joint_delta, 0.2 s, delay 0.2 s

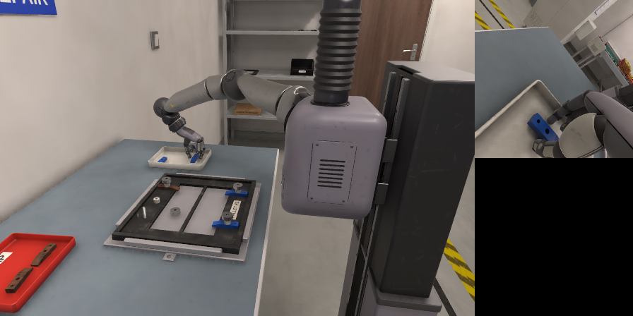R joints 106 46 34 49 124 103 -10, 446 -436 9, 0 0 -100, -100 0 0, 15, tips 12 20 105, 13 59 106, 6 37 62, -8 34 55. Torso joints 706. Base. Camera 124 589 458, 15 -91 -40, -99 -16 0

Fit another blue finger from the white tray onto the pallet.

R500500500500500500500491t500505500i500493500m500500501r500500500
